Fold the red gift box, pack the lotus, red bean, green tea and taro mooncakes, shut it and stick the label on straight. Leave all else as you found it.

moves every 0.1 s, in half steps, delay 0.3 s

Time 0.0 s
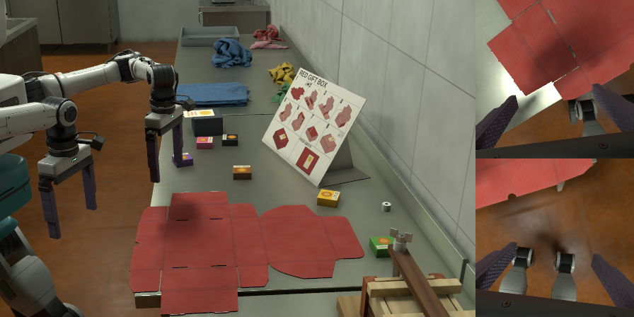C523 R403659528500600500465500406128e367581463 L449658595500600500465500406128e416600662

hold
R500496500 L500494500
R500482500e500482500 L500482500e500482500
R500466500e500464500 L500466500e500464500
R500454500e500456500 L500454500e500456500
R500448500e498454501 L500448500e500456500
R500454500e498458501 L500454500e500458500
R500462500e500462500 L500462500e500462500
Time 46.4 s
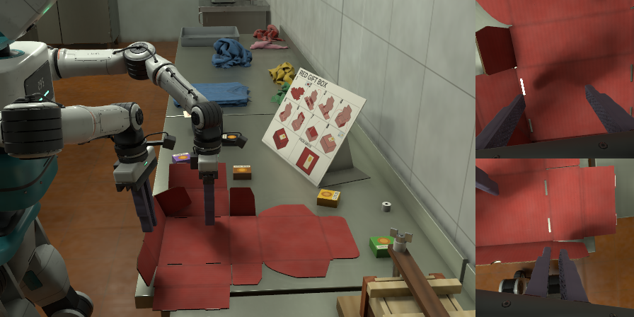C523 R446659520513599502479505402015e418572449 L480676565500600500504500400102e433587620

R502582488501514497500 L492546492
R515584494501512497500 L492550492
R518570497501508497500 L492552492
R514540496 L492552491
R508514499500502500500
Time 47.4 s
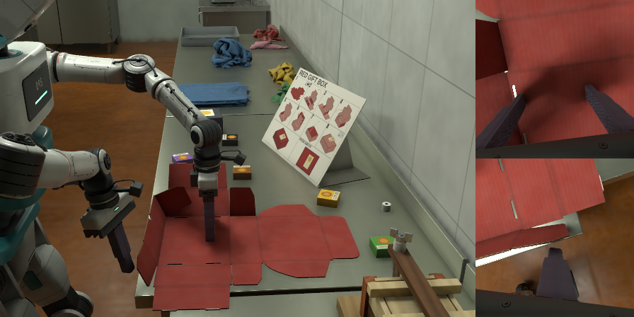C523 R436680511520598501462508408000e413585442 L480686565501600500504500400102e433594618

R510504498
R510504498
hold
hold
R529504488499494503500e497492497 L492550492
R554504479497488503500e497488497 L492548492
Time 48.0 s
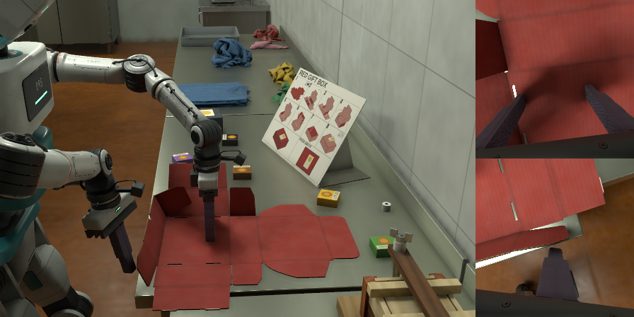C523 R437680510520598501462508408000e413585442 L480686565501600500504500400102e433594618

R569504484496484506500e511484511 L492546492
R578504493496480510500
R578504510497478512500
R574510527498478512500
R563510547503476512500
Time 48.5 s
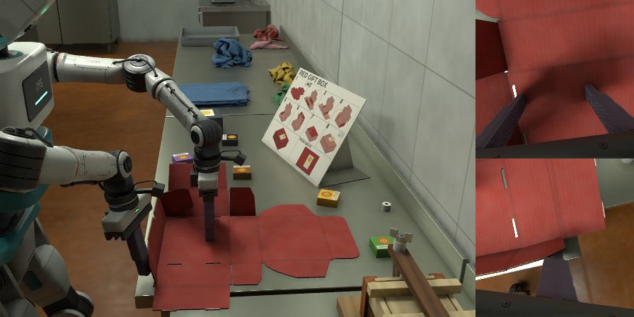C523 R446680508518598501470506405000e414583442 L480686565501600500504500400102e433594618

R548508562510476513500
R531506569518476512500
R513506573525478509500
R492504573530484505500
R477504568529490503500e493514490
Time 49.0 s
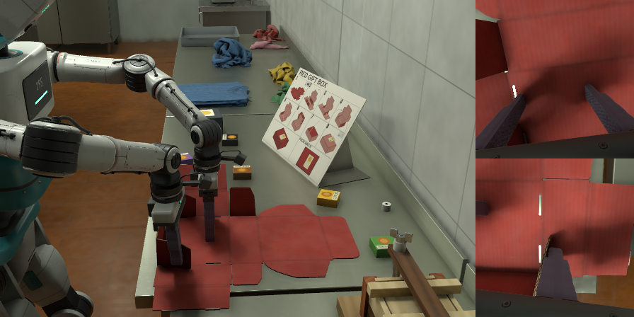C523 R464680519504600507493507401000e425583455 L480686565501600500504500400102e433594618

R465504556524496501500
R466504538518500501500
R500502506503500501500
R538500473487500501500
R556498442476500499500
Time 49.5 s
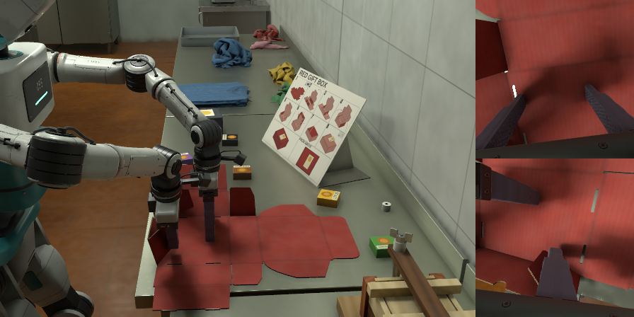C523 R458680537500595531503531405000e426588456 L480686565501600500504500400102e433594618

R553496419471500497512
R543494406476500499500
R529492399485500500526
R523494395492500501500e467488458
R519496396496500502517e465490458
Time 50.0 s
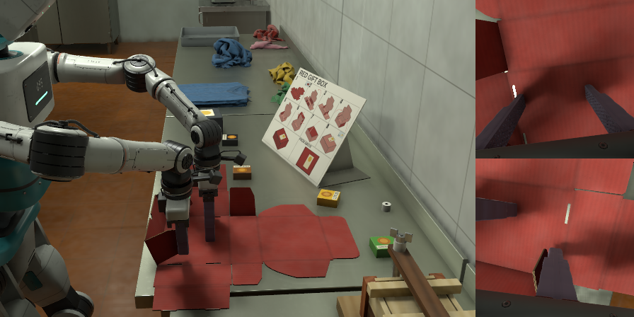C523 R467678524501599515504515401000e427586457 L480686565501600500504500400102e433594618

R515504398496500502500
R511512402496502502504
R506528428
R505540456498500501500
R505546481
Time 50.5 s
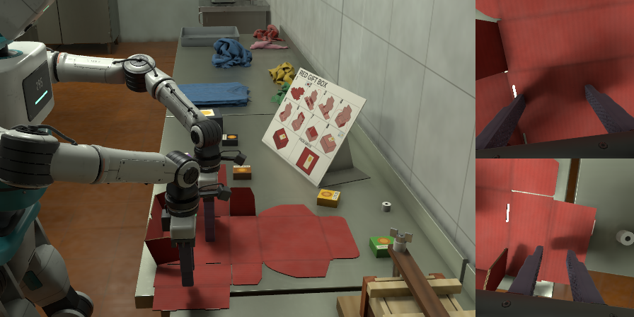C523 R471677496501600509504509400044e418584446 L480686565501600500504500400102e433594618

R504544494
R504528500
R504512500
hold
R504508500501500502500
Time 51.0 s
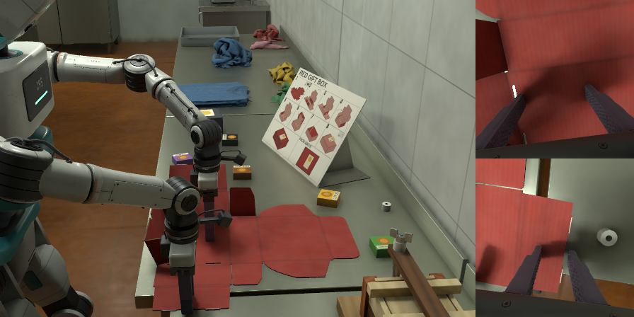C523 R471685488501600508503508400044e415588443 L480686565501600500504500400102e433594618

hold
hold
R505508517
R504508531
R504506531
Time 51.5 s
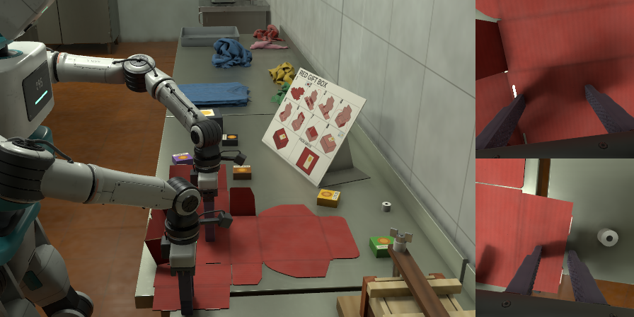C523 R471686488500600508503508400044e416588444 L480686565501600500504500400102e433594618

hold
R503504518
hold
hold
R503498518511498500500
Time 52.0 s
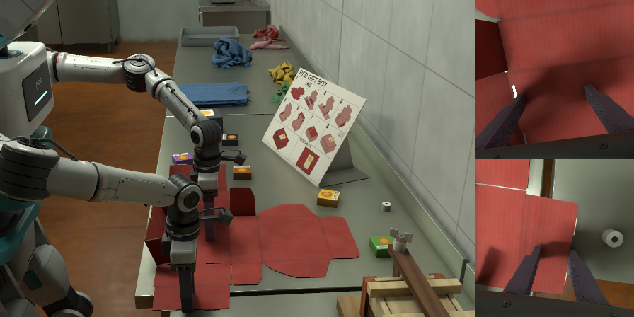C523 R471686490500600506503506400047e417588445 L480686565501600500504500400102e433594618

R504492520518498501500
R503480523525500502500
R504468524531500502500
R502456532535500500507
R504452540535500500500
R502456547531498502500e485496489
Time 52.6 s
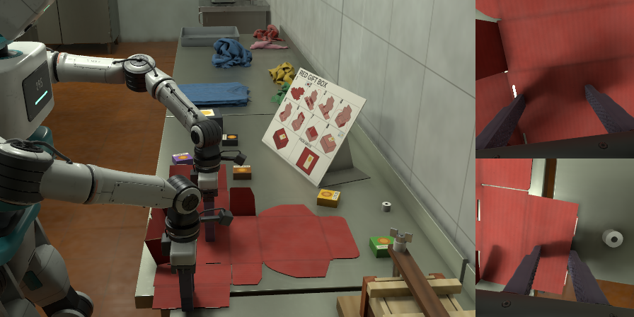C523 R471684490500599513503513401047e415588443 L480686565501600500504500400102e433594618

R502466547525498502500
R503494516
R504526479
R506550463503500501500
R506558467496500500500
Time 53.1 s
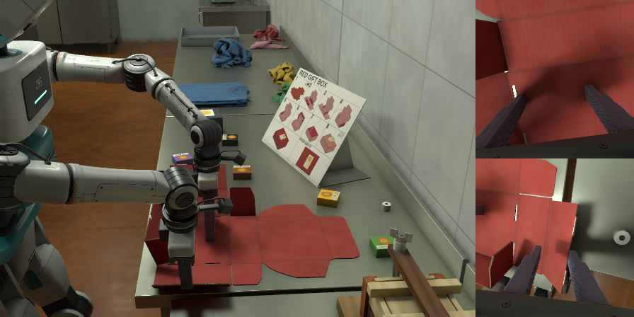C523 R471671495499594535503535406046e409587438 L480686565501600500504500400102e433594618

R505552485 L492546492
R503536503500500500500
R503508518507502501500
R502482525512500502500
R504458531512500502500
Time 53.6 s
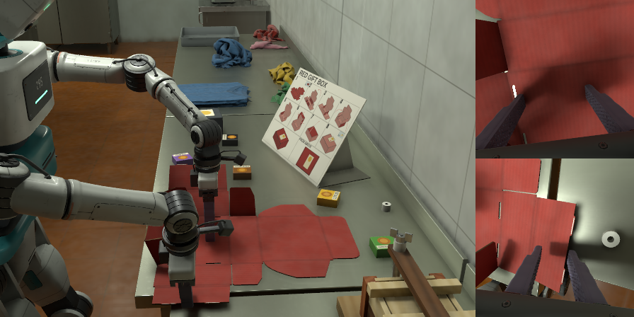C523 R471681489499593536504536407044e408592438 L480686565501600500504500400102e433594618

R505446537507500501500
R503442542e503472503 Le498522490
R502444547496500502500
R504448550492500501500
R504454555491500499500
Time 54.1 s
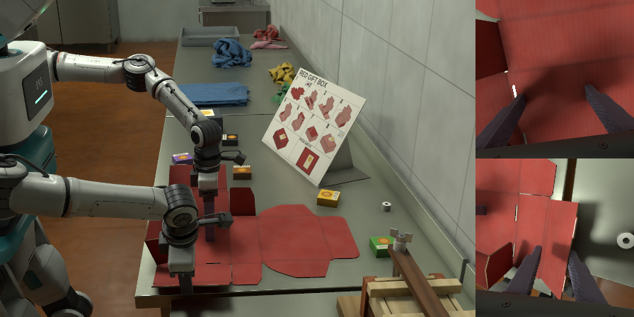C523 R471674495499591542503542409045e407591437 L480686565501600500504500400102e433594618

R503460559494498500500
R502464562494498502500
R502472566496500502500
R503480568497500499500
R504488570e531478537
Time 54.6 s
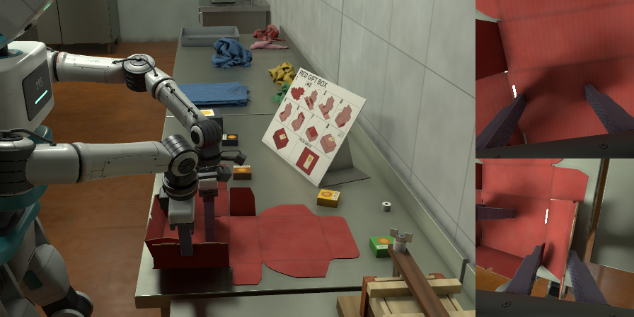C523 R471659509499593536503536407045e412583441 L480686565501600500504500400102e433594618

R504494570501500502500
R503500564
R507502552503500501500
R526502515504500500500
R547500478
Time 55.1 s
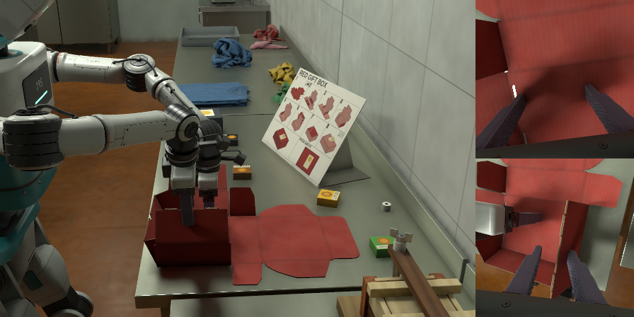C523 R470653526500594533504533406044e421577451 L480686565501600500504500400102e433594618

R567500452504500500500
R579502445
R586510442503500501500
R586518446503500501500
R580528449499500498500
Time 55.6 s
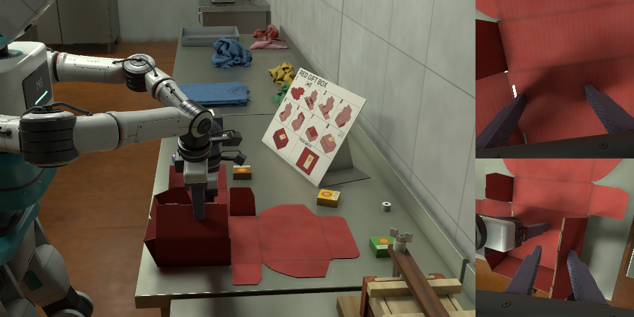C523 R478652529499594535503535406044e425579455 L480686565501600500504500400102e433594618

R570540451492502497500
R555560455482502493500e518514532
R541580459472502490500e512506528
R530586468469502489500e510510524
R520586481471502488500
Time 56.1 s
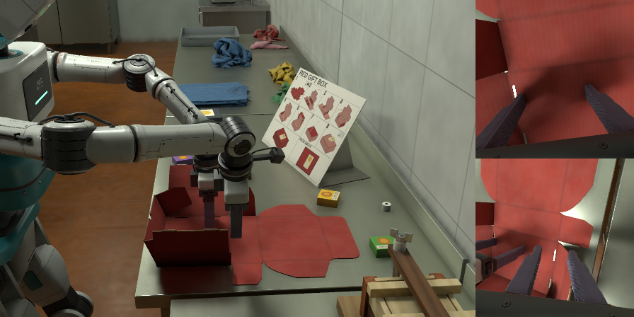C523 R499656515500594535503535406044e430585463 L480686565501600500504500400102e433594618

R511580491476502490500
R507568501484500494500
R503556503
R503546501
R503528497
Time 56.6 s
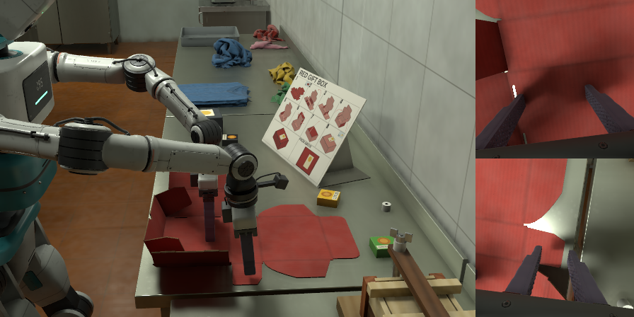C523 R505677508509599510504510401044e434589471 L480686565501600500504500400102e433594618

hold
hold
hold
hold
R504508500
R504510500
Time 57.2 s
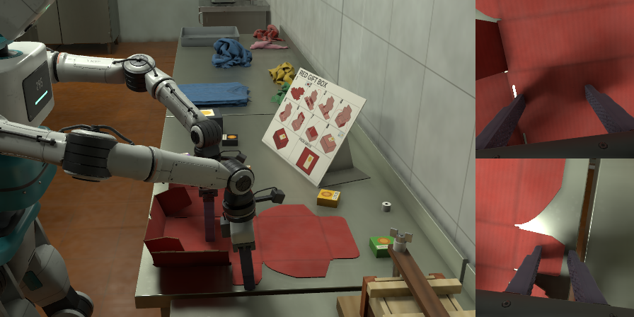C523 R504686508511599507504507400044e435593473 L480686565501600500504500400102e433594618

hold
R502512499
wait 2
R504510514
R503510527
R503510527
R504508514
R504502514506500500500
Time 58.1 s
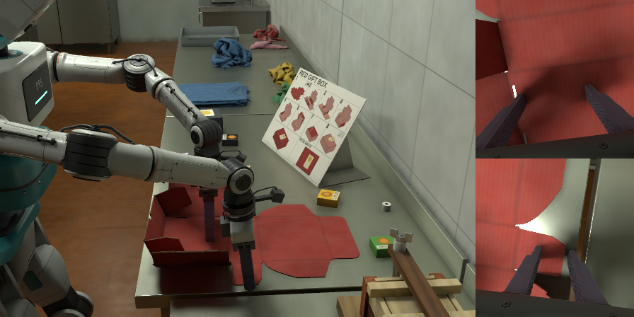C523 R504686510511599506504506400045e435593473 L480686565501600500504500400102e433594618

R504496514510500498500
R503480516516498496500
R502466521521496493500
R503458527524496494500
R503452538526496495500
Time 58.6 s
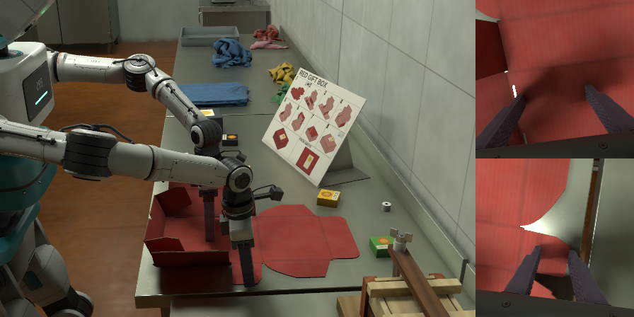C523 R504685511512599508504507400046e435593473 L480686565501600500504500400102e433594618

R501452554528494499500
R501456569529494501500
R500472582525496502500e502500506
R501494589520496500500e512504519
R501518589516496502500e514514527
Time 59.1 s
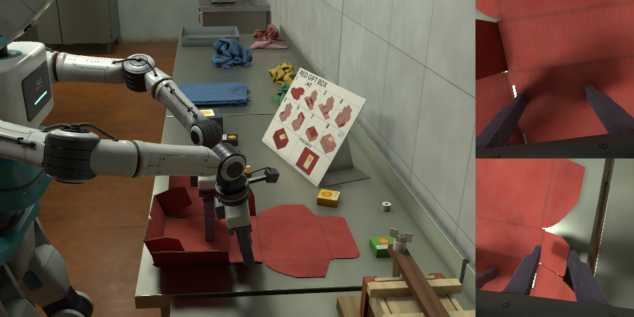C523 R504670516516595527508526404047e430589463 L480686565501600500504500400102e433594618

R501540580514496503500e512526528
R501560565512498503500
R503554559513498501500
R502546547513498499500
R502544530
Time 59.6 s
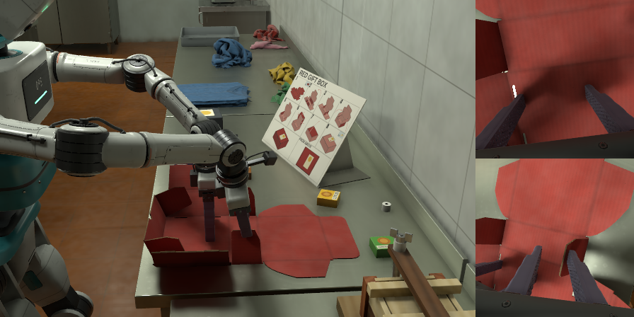C523 R503668537514591540510539408044e433589468 L480686565501600500504500400102e433594617

R504512500
R507474475496502500497
R509458450487502499500
R508466438481502501487
R510488446475504502500
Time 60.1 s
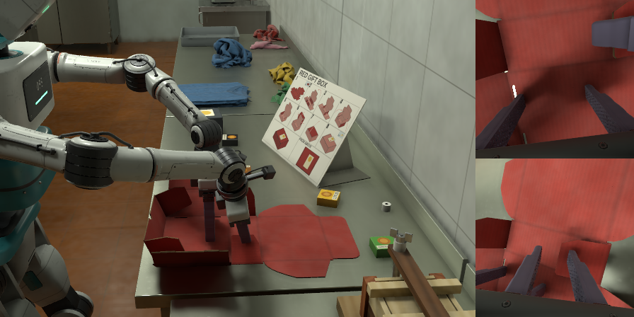C523 R503675544514588546511545411044e434597473 L480686565501600500504500400102e433594618

R511506459468506501490
R512516467465506500500
R514516470467506499492
R512518471470506500500e512476543
R511516474472506501500e512484543
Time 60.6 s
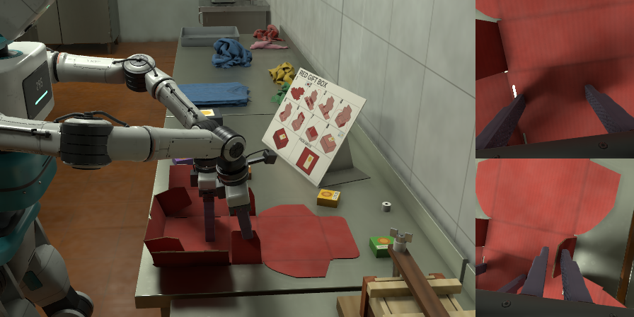C523 R504669532516595527508526404021e434587471 L480686565501600500504500400102e433594618

R509510485483504501500
R505508496
hold
hold
R504506498500500500494
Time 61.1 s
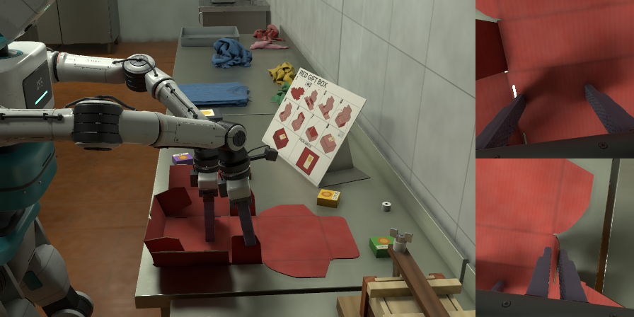C523 R506671525518598501503500400013e437583481 L480686565501600500504500400102e433594618

hold
hold
R506506500501500502497
hold
hold
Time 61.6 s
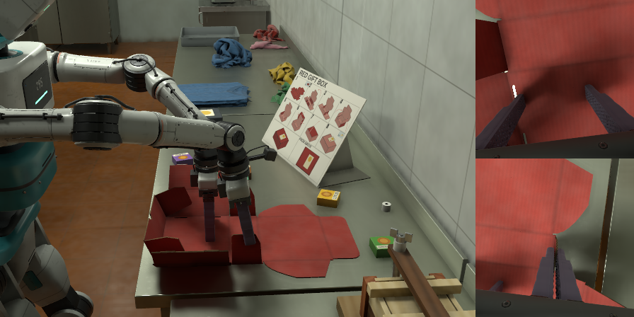C523 R505671525518598500503500400004e437582481 L480686565501600500504500400102e433594618

R502504499
R487498499499500498500
R467490499500500496500
R447488498501500497500
R438492498500500500500
R435502499500498500500 L493546494499498503503
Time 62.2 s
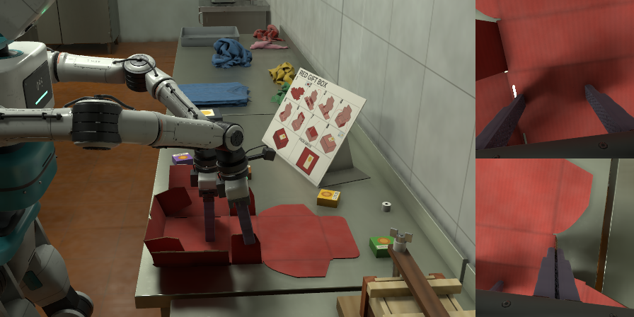C523 R505671525521598500503500400002e437581479 L480686565501600500504500400102e433594618

R433512500500496500500 L493546494500498500503
R433526500501496502500 L493546494500498500503
R437538500501496502500 L493546494499498503503
R442550501500496500500 L493546494499498503503
R446560501499498503500e497530484 L493546494501498502503
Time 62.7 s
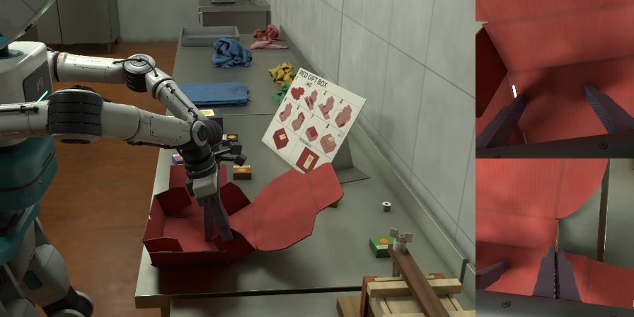C523 R491668524530595501502500400003e431574468 L480686564501600500503500400102e433594618

R456566499499496503500e501542487 L493546494501498502503
R468562501501496502500 L493546494499498503503
R483546501 L493546494499498503503
R492530501 L493546494499498503503
L493546494499498503503
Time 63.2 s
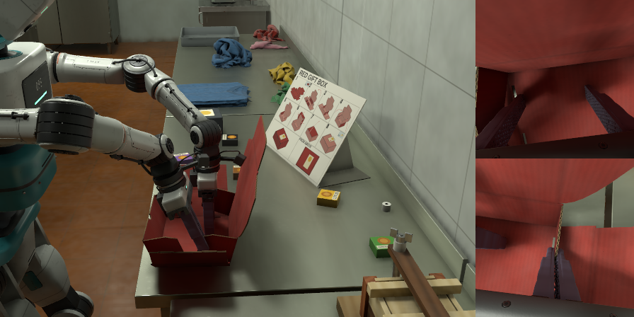C523 R478676524537593501502500400003e429577463 L480686564501600500503500400102e433594617

L493546494499498503503
L493546494501498502503
L494534496501498497500
L495508498499498487500e502474521
L493474499500498478497
L497434503502500469500
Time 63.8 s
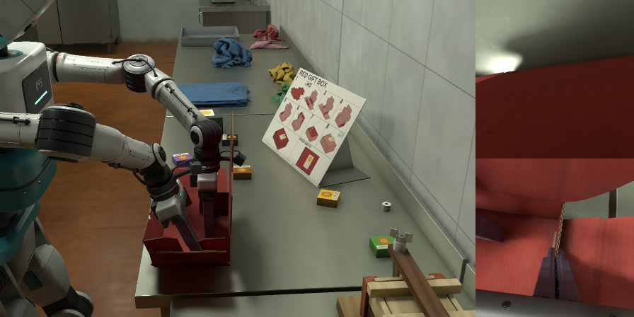C523 R476679524538593501502500400002e429579462 L480686564501600500503500400102e433594617

L500406506500500465500
L498406510500500465491
L491422519501500467500e478418531
L476446536501500467500
L461468556503500466491
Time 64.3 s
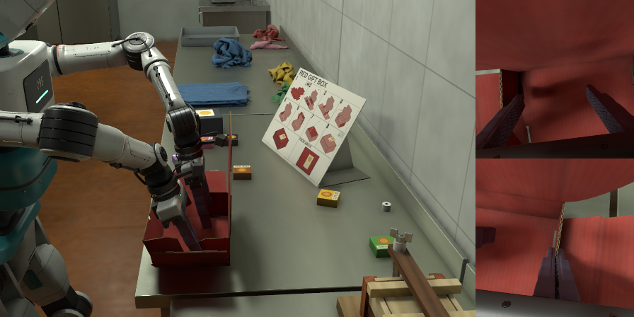C523 R476680524537593501503500400002e429579463 L478673565524597500503500400105e432578627

L450484567503500466500
L451500564502500469491
L461520547501500471500
L481542527500500474491
L507562510501500478500e527588497
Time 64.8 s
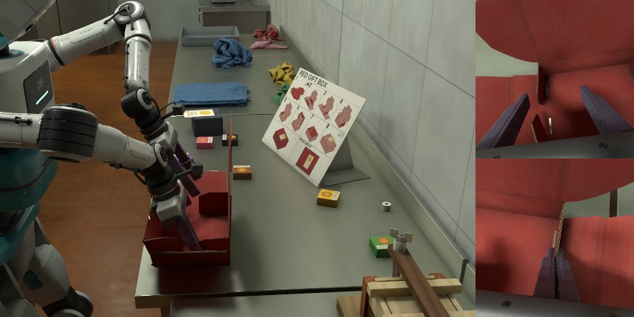C523 R476680524537593501503500400002e429579462 L470659577555584502503500400087e426561638

L525568502502500484491e523608508
L539560501e509598522
L540542496499500498491e501566519
L521520489e502530504
L506506484500502500491
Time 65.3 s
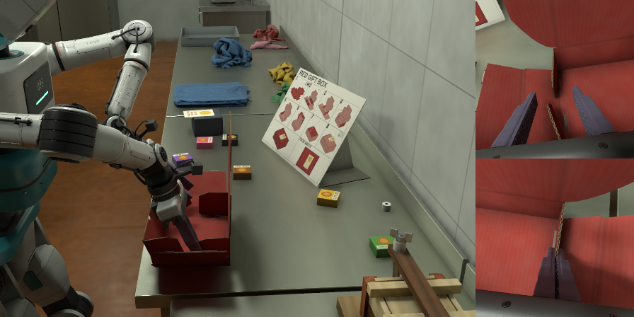C523 R476680524537593501503500400002e429579462 L467670584572569502502500400060e430578641

L502502490
L501502497500500500491
hold
L502502499500500500491
L502502499
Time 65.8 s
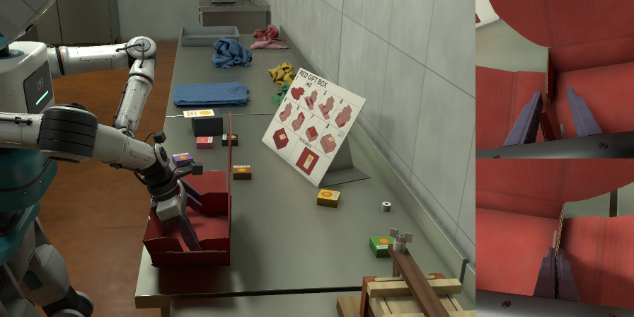C523 R476680524537593501503500400002e429579462 L472676582573568501502500400042e430587642

L502502499501500502491
hold
L502502499500500500493
hold
L500502500500500500497
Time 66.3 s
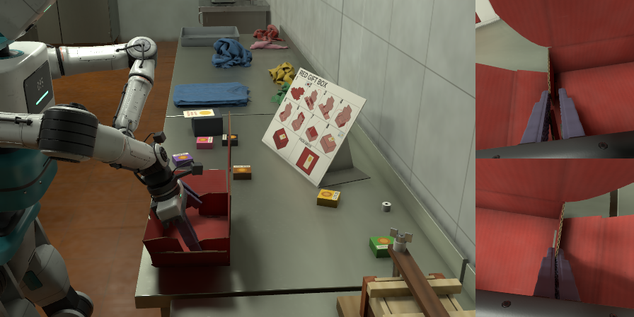C523 R476680524537593501503500400002e429579462 L472676582573568502502500400015e430587642

hold
hold
hold
L503502501500500500497
R502502499500500500500
hold
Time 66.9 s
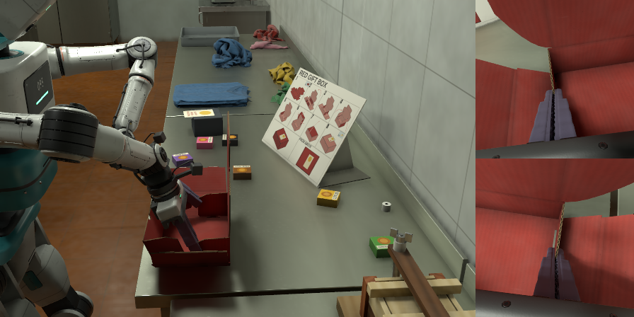C523 R476680524537593501503500400002e429579462 L472675582573568502502500400002e430587642

hold
L500502500
hold
R500500500
hold
hold
hold
R500500500500500500510
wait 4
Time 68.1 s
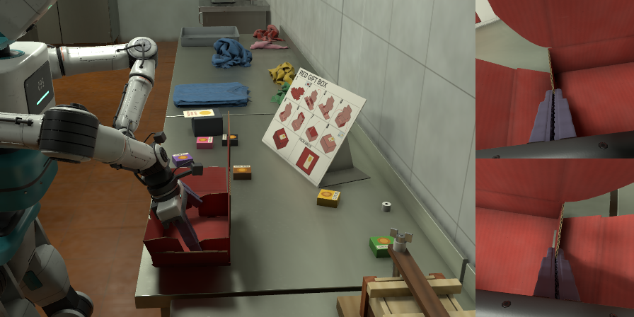C523 R476680524537593501503500400002e429579462 L472675582573568502503500400002e430587642

hold
R500498500
R497484499500498506500
R496464500503498512500
R496438500503500512500
R492422497503500512497
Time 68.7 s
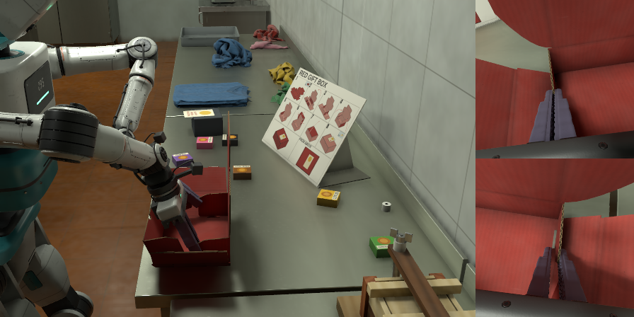C523 R475679524536593501503500400012e429579462 L472675582573568502503500400002e430587642

R476436495503498512500
R457464492502498510495
R441484488502500510497
R432496488502500510497 L500504500
R450512491e486498482 L500510500
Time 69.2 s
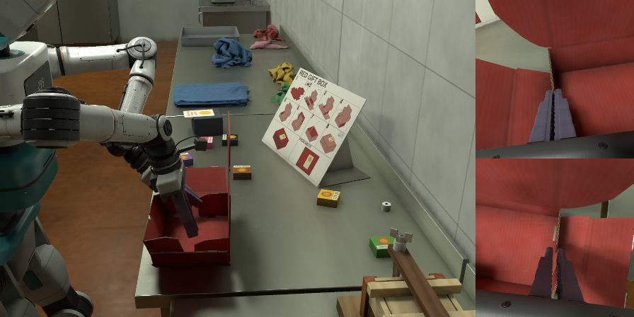C523 R471663523526596504504503400004e425571458 L472675582573568502503500400002e430587642

R479524496502500504500 L500520500499502503500
R503526503 L503530501500502511500
R516526506 L505540502500500522500
R517530508 L509542501498500527500
R517530508 L511542500500502530500
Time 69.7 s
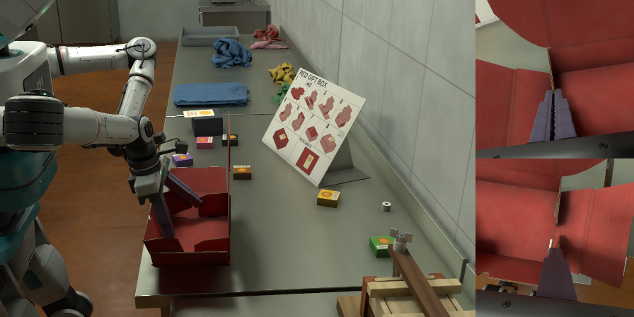C523 R460664521521597506504506400000e420571452 L472676582573568502502500400003e430587642

R514530507 L509540501499500529500
R512524503499500503510 L509534501498500527500e501494493
R509500496499500503508 L507528501499498518500e502496490
R508468488501500502500 L505520502499498509500e501504497
R518438471504500498500
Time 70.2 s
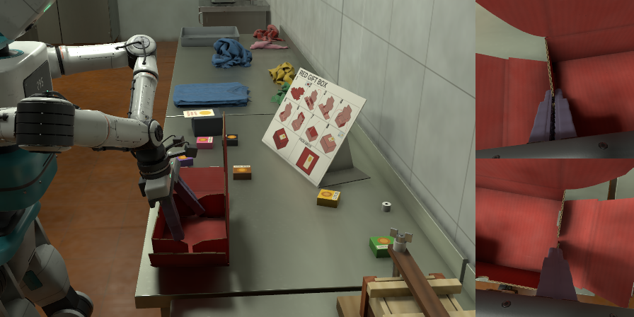C523 R465667523522597506504505400000e423573455 L473682582556583501501500400003e430586644

R520428450
R521436432503498501503
R520448420504498498504
R513470408e438508446
R506492402502500499506e438516450
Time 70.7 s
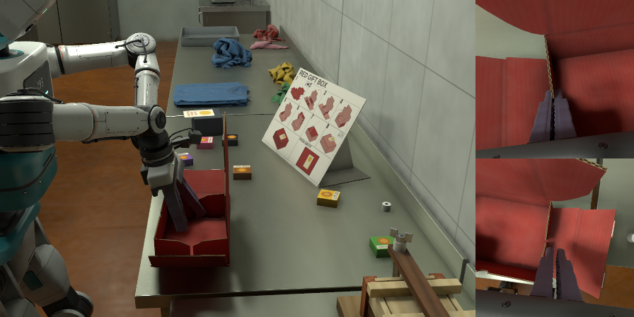C523 R468654515522597508505507400006e417570449 L474683581552585501501500400002e430584643

R504508401503500501500
R503518403502500499500
R503538425502500499500
R502560449502500499500
R503582477502500499500
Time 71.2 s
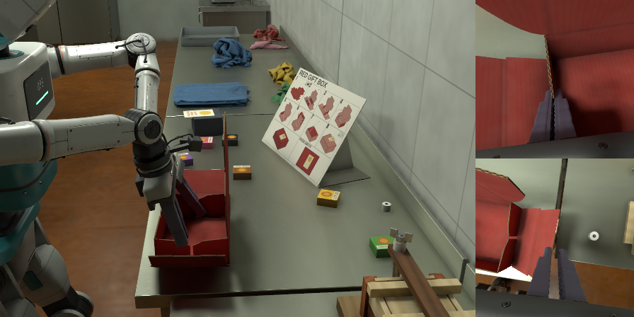C523 R470649492522597511506510401012e400574434 L474683581552585501501500400002e430585643

R505594496502500499500
R502588504502500499500
R500568506502500499513
R501528519
R501488534500500500530
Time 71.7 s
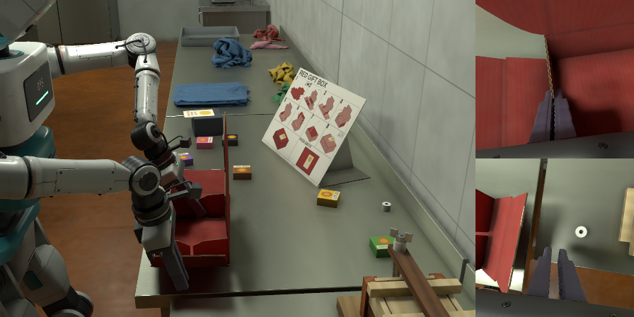C523 R470670480523596514506513401012e395582430 L474683581552585501501500400002e430585643

R501458543
R502446547500500500540
R500452552502498499536
R501460558504498500524
R501472558
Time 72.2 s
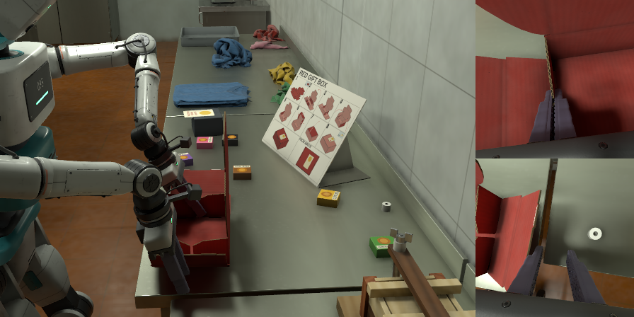C523 R470669488524596515506513401051e399583432 L474683581552585501501500400002e430585643

R501482554504500500500
R501494532
R503500512
hold
hold
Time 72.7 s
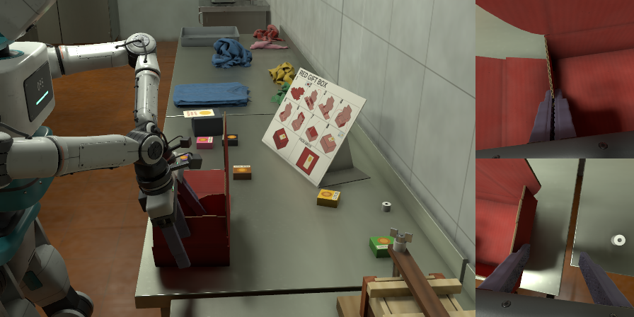C523 R470661502524596518507516402084e404579436 L474683581552585500501500400002e430585643

hold
hold
R502500499
R503496501
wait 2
R502502504503498501496
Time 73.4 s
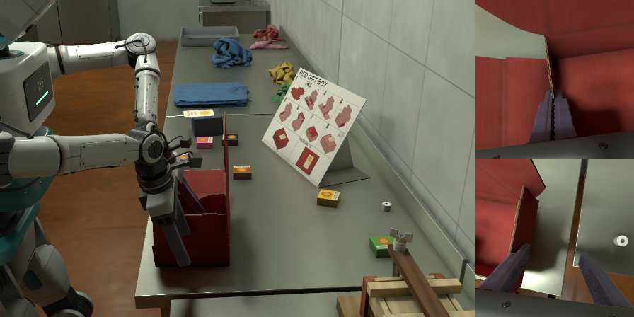C523 R470661503524595518507517402084e405579436 L474684581552585500501500400002e430585643

R503508516512496502500
R504512529522496501488
R503516538530496500500
R503518544533494501490
R504518546529494501500
